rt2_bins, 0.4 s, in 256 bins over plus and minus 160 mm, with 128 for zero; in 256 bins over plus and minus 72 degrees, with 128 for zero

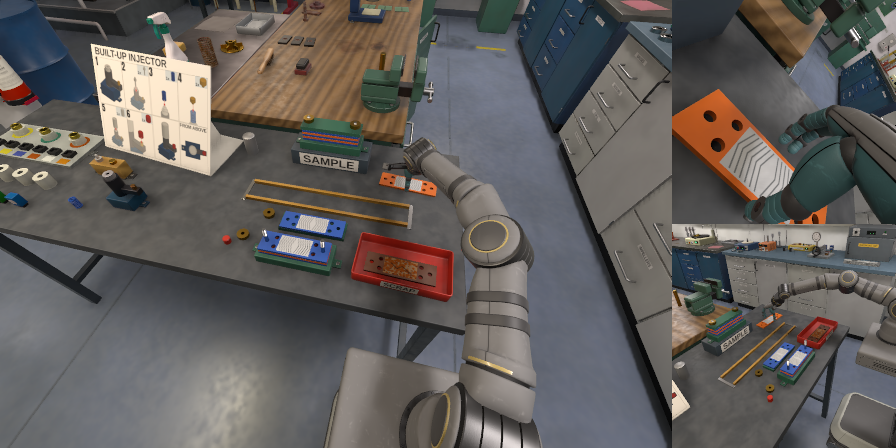R 709 103 21, 2 -3 -100, 100 -8 3, 61, tips 13 2 104, 18 76 105, 4 76 105. Base. Head 13 52. Camera 13 176 647, 60 14 -79, 23 -97 0

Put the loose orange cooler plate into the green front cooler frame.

0 128 128 121 128 128 128 61 128 128 128 127 128 128 128 128 128 128 128 128 128 128
